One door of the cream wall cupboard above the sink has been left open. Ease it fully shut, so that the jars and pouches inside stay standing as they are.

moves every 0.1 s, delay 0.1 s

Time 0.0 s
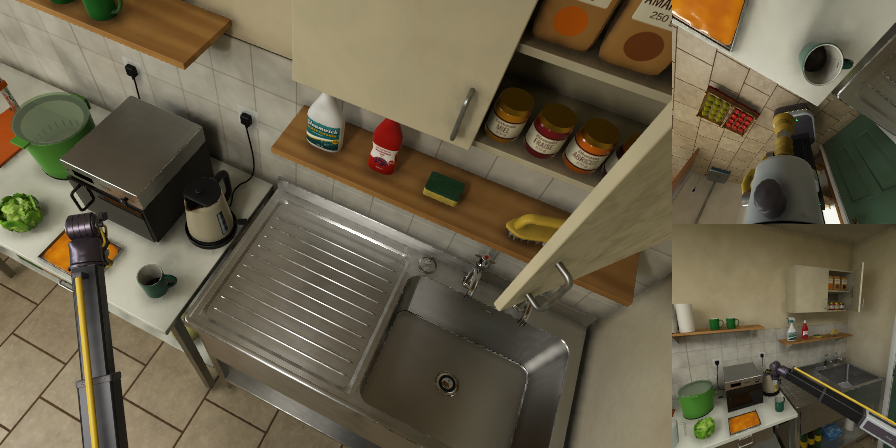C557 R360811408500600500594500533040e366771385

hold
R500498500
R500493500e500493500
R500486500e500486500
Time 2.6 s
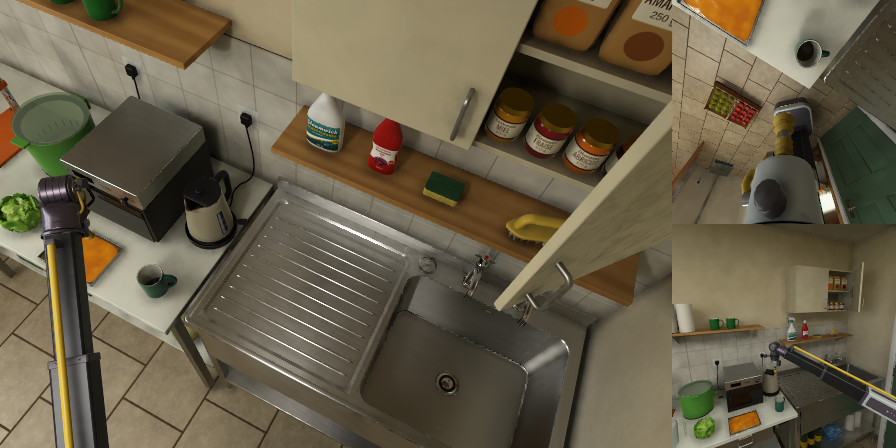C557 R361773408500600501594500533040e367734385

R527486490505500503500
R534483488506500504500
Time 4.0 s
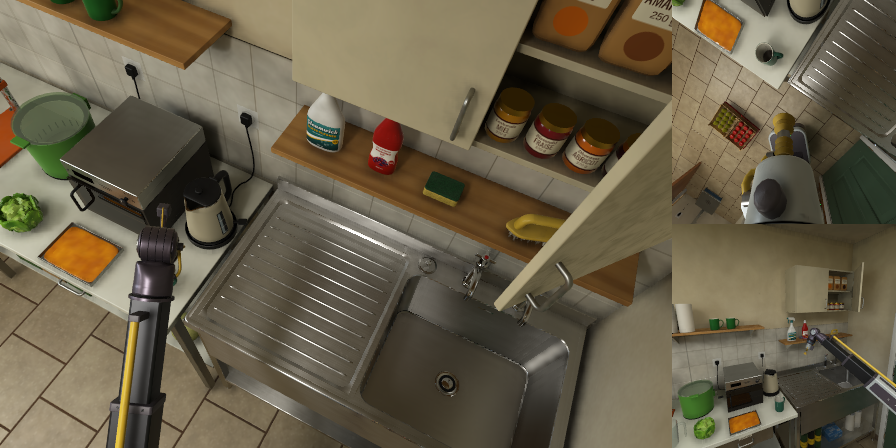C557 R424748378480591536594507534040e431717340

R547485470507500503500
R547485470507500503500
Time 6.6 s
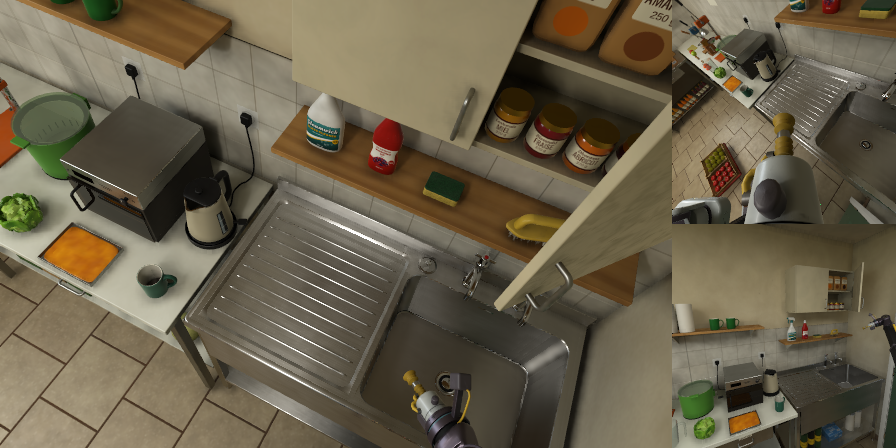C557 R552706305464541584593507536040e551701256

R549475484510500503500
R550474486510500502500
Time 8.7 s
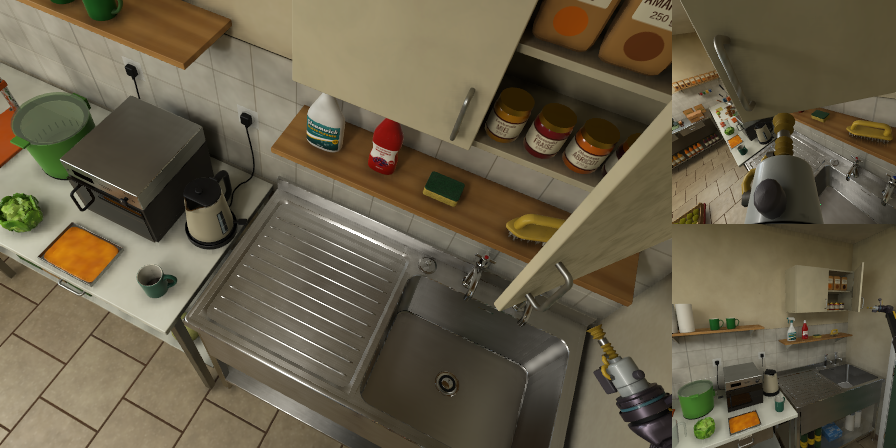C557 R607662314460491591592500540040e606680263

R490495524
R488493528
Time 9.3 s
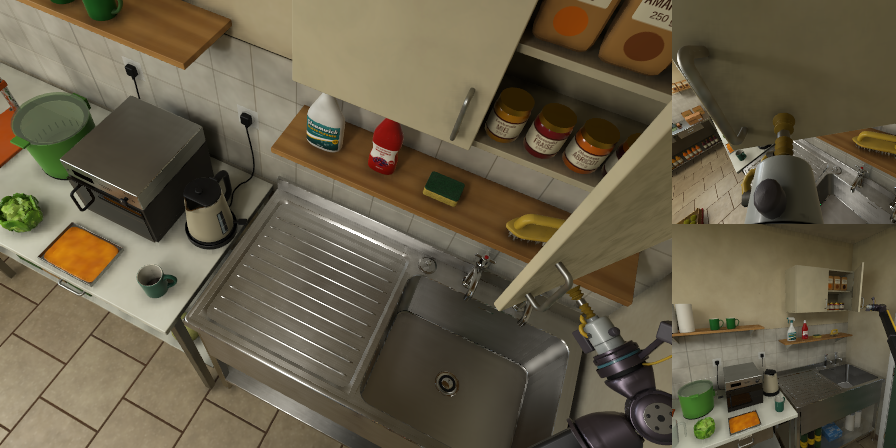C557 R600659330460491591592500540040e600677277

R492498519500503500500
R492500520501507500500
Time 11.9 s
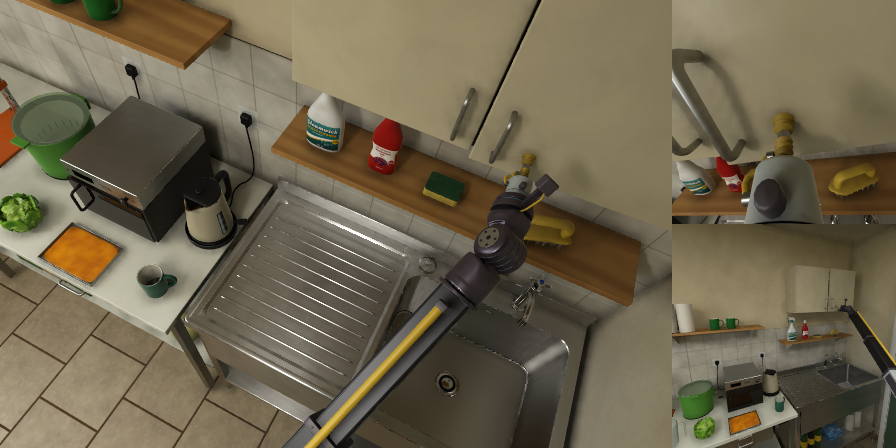C557 R599659392540483590592500460040e564680334

R503500506501503500500
R502500506
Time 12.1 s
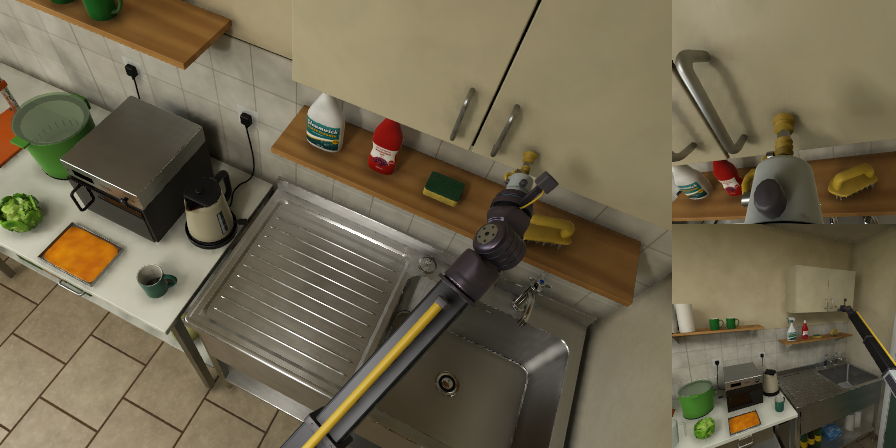C557 R599658393541483589591500458040e564680336

R502500506500502500500
R503499505
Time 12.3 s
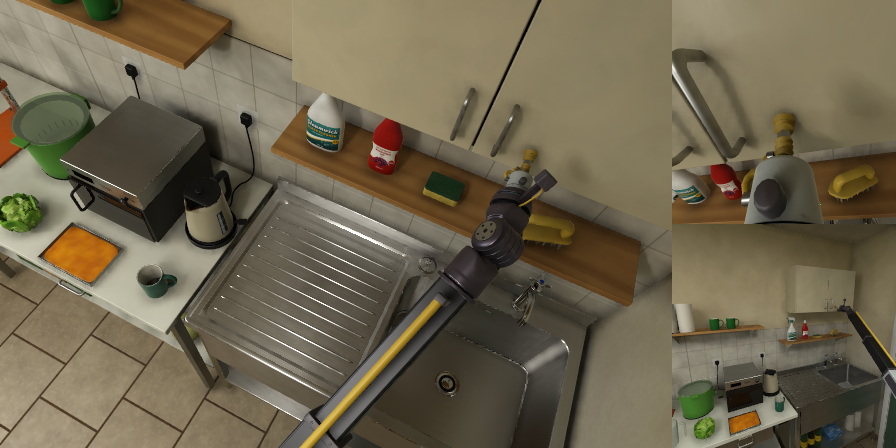C557 R600659395543483589590500457040e564680337

R502500503
hold
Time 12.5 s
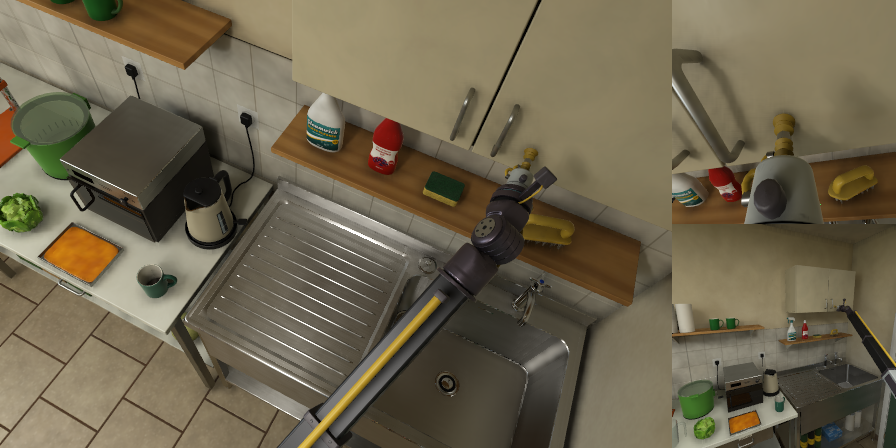C557 R600658395543483589590500456040e564680338

hold
hold
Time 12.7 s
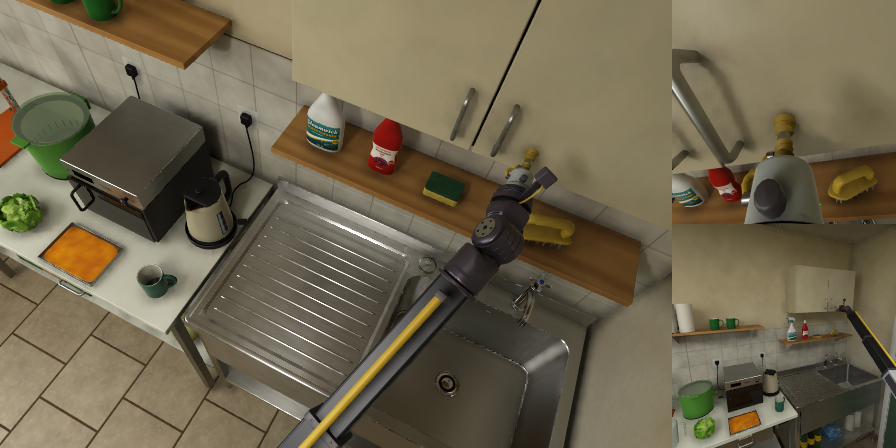C557 R600659395543483589590500456040e564680338

R500500501
R499500499
R496500494
R492501485
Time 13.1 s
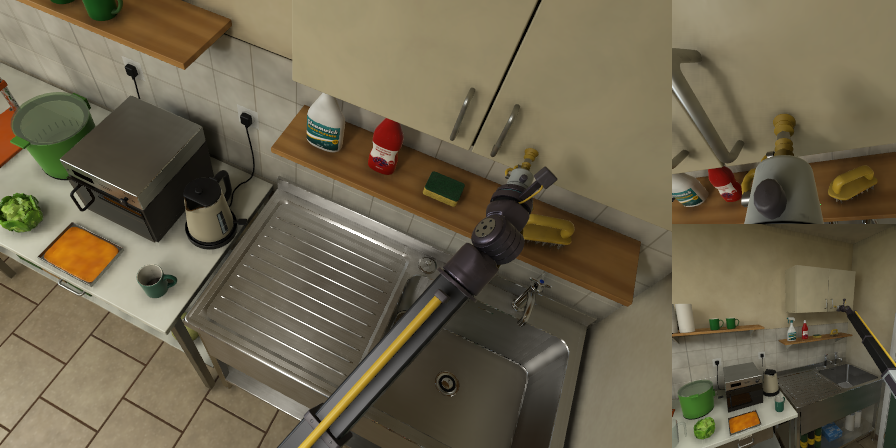C557 R600659395543483589590500456040e564680337

R487501474
R483503466
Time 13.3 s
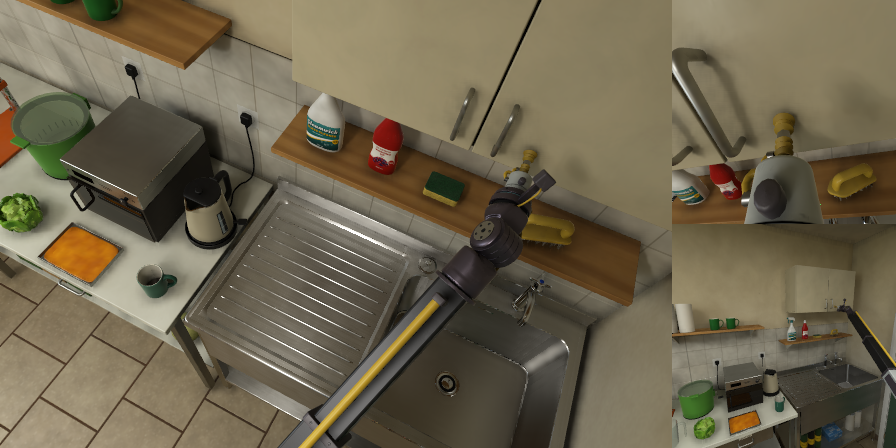C557 R598659391543483589590500456040e561681332

R480506461
R479509460
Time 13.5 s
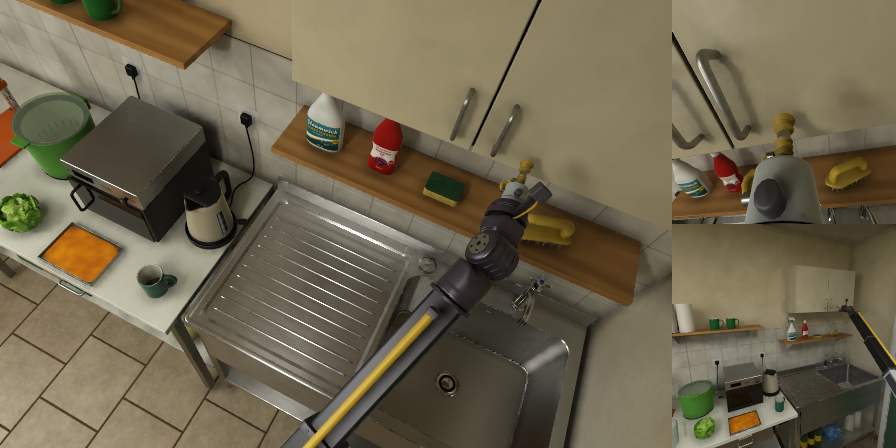C557 R596659386543483589590500456040e560681329

R480510461
R483511467
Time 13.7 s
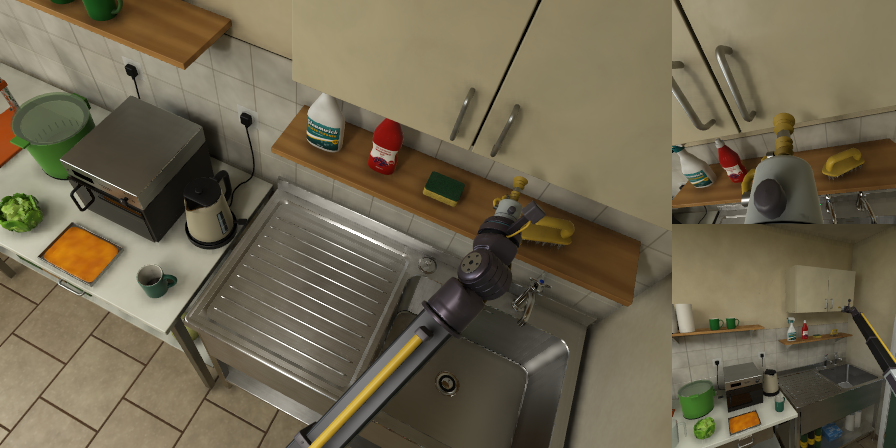C557 R592661378543483589590500456040e555683321

R486511473
R490509480
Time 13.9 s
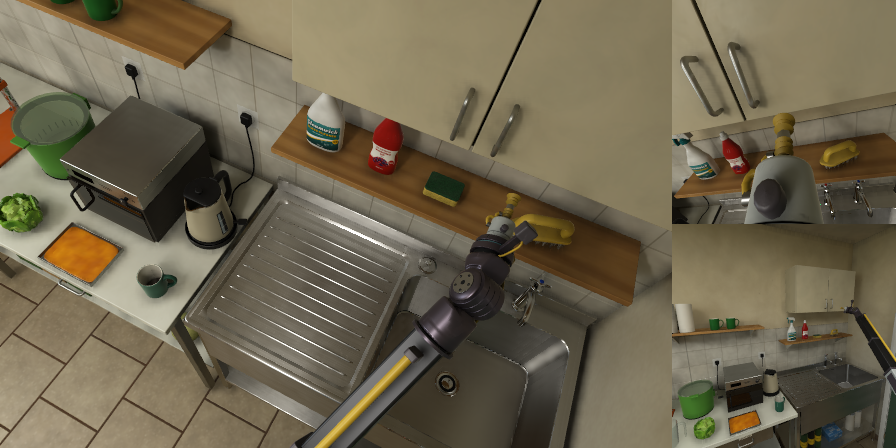C557 R588664369543483589590500456040e551687311

R494505487
R497503493
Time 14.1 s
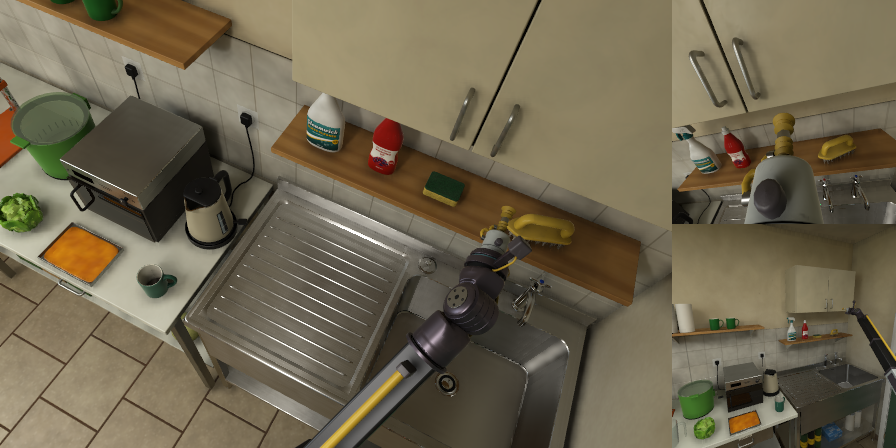C557 R586665366543483589590500456040e550688309

hold
R499500500
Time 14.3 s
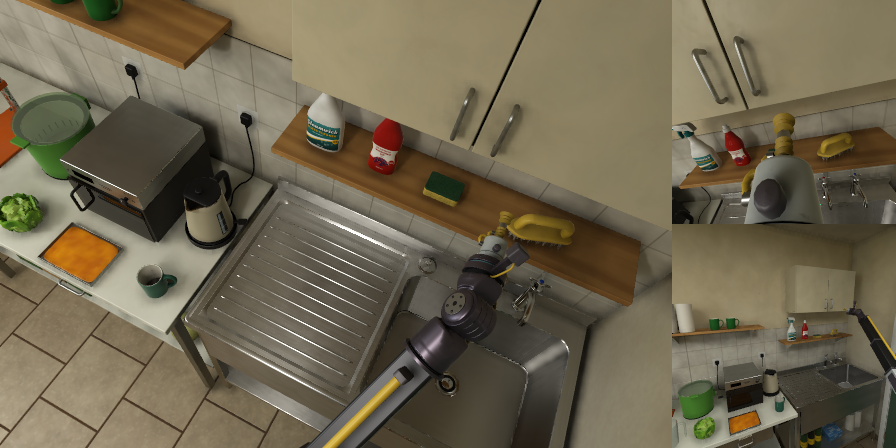C557 R585666364543483589590500456040e549688308

hold
hold
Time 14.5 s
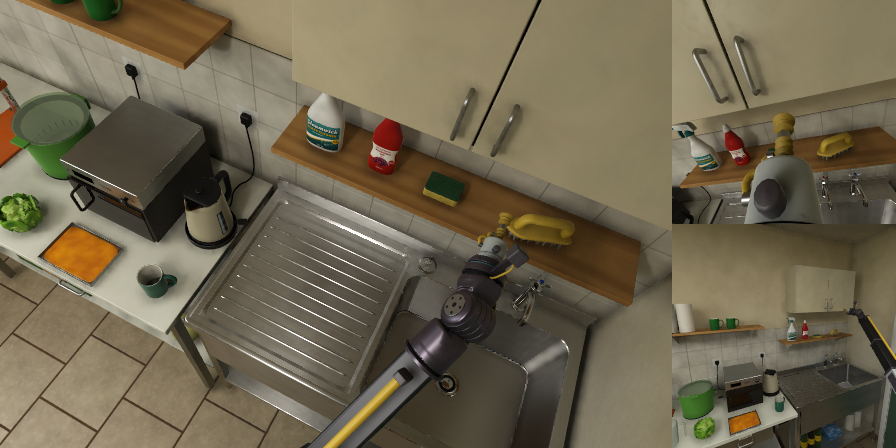C557 R585666364543483589590500456040e549689308

hold
hold
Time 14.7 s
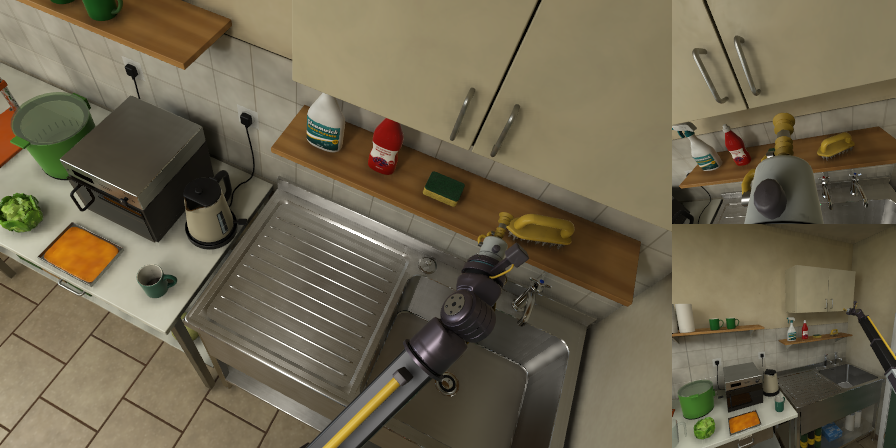C557 R585666364543483589590500456040e549689308

hold
hold
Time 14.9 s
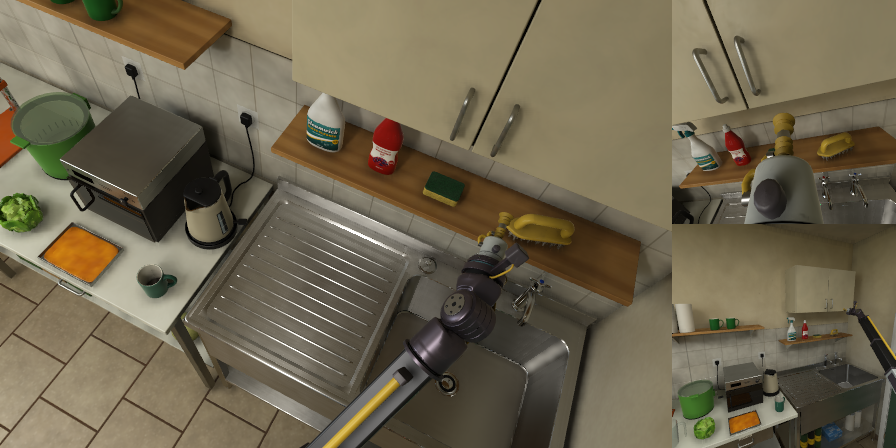C557 R585666364543483589590500456040e549689308

hold
hold
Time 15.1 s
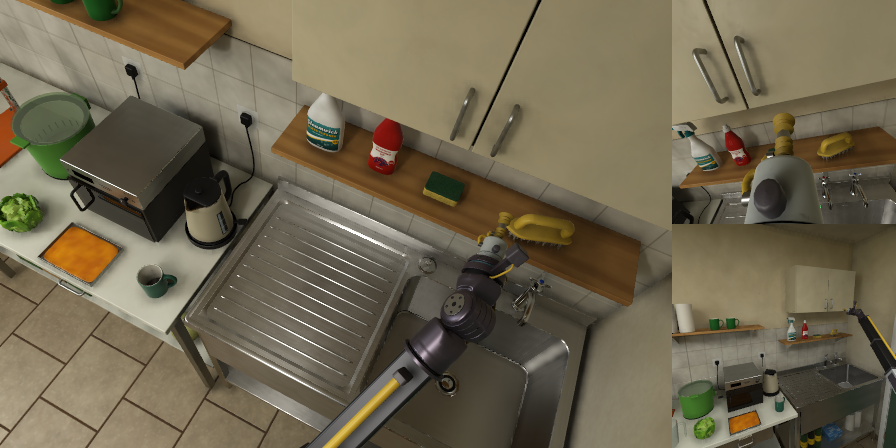C557 R585666364543483589590500456040e549689308

done
